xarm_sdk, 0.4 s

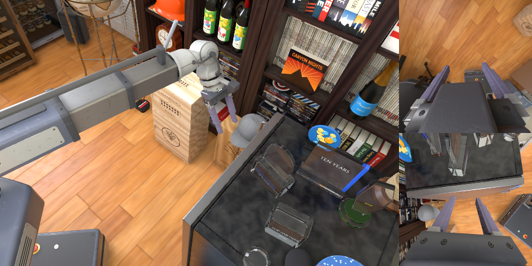R 307 -783 1012, -32 -33 -89, -56 82 -11, 50. L 793 170 986, 0 0 -100, 0 -100 0, 80. Camera -228 -603 1697, 59 -11 -80, -10 -99 6
right.set_servo_cartesian([306.6, -782.6, 1012.0, -173.1, -26.4, -149.0])
right.set_gripper_position(534)
left.set_servo_cartesian([792.6, 169.6, 986.2, -179.9, 0.0, 0.0])
left.set_gripper_position(850)

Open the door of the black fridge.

right.set_servo_cartesian([387.0, -847.0, 1029.0, -173.5, -34.6, -138.8])
right.set_gripper_position(459)
left.set_servo_cartesian([792.4, 169.3, 986.5, -180.0, 0.0, 0.0])
